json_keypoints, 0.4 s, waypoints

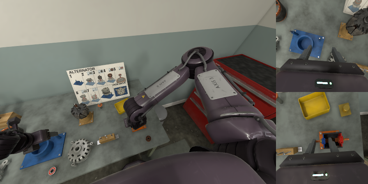R 394 -61 90, 43 0 -90, 1 -100 0, 43. L 409 392 145, 42 8 -90, 17 -99 0, 70. Base. Camera 130 -5 657, 64 -21 -74, -30 -95 1
{"right": {"points": [342.3, -61.7, 198.5, 394.0, -29.7, 90.3, 394.8, -92.8, 90.4]}, "left": {"points": [358.8, 382.8, 253.4, 417.0, 347.6, 144.8, 401.6, 436.1, 145.0]}, "base": [0.0, 0.0, 0.000]}

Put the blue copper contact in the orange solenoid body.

{"right": {"points": [341.6, -62.0, 194.8, 394.1, -22.2, 87.2, 394.2, -100.4, 86.7]}, "left": {"points": [358.6, 382.6, 253.6, 416.7, 347.3, 145.0, 401.3, 435.9, 145.2]}, "base": [-0.2, -0.7, 0.000]}
